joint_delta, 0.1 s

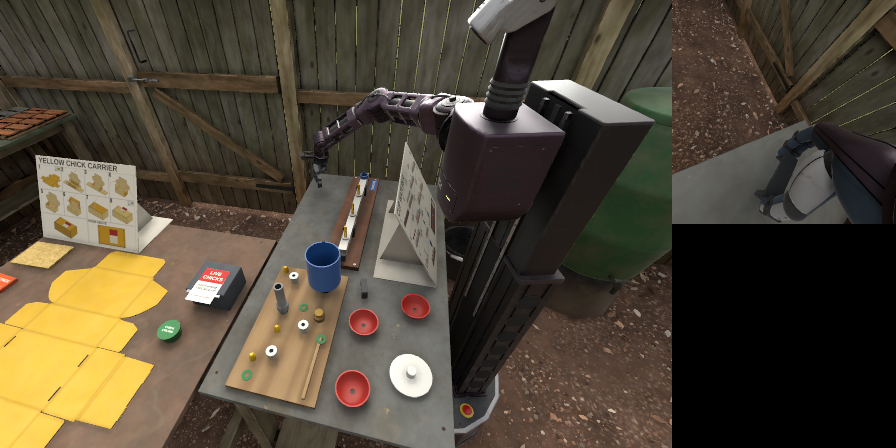R joints 74 66 -115 60 -101 47 -94, 445 -541 49, -4 26 -96, 20 -94 -26, 48, tips 13 9 104, 20 70 105, 5 70 105, -8 34 48, -18 34 43. Torso joints 699. Base. Camera 383 585 758, 0 -76 -65, -100 3 -3

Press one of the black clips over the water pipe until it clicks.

R494602497583449395409485t501523496i499488499m500487497r500500499l500500500 B500500500
